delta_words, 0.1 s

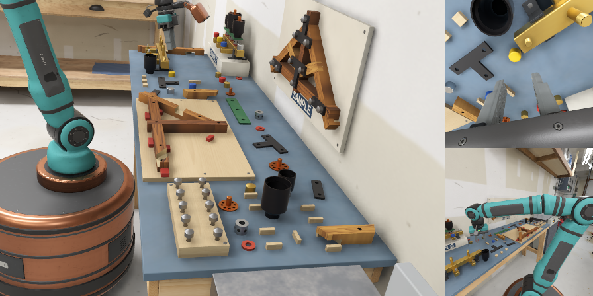R -154 443 1769, 22 97 -11, 20 7 98, 36. Base. Camera 560, 5 44 90, 99 -10 0

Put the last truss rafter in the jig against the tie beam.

R left 2 away 68 tipaway 1 ccw 5 tipleft 3
